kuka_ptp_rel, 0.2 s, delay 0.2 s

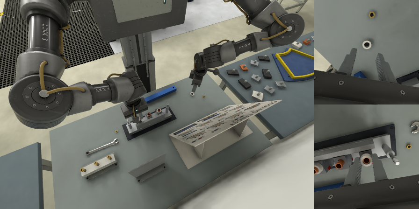R joints 77 15 -123 120 -64 -32 8, 339 -144 103, 5 0 -100, 7 -100 0, 23. L joints 68 31 -126 130 -62 -44 53, 254 237 79, 0 0 -100, 76 -65 0, 42. Torso joints 921. Base. Camera 675 -163 741, -50 19 -85, 37 93 -1

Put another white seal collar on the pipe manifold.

R: PTP_REL {A1 -0.49, A2 -0.22, A3 -0.13, A4 -1.05, A5 0.20, A6 0.19, A7 -0.71}
R: GRIP(0.0)
L: PTP_REL {A1 0.00, A2 0.06, A3 0.02, A4 -0.03, A5 0.05, A6 0.03, A7 -0.11}
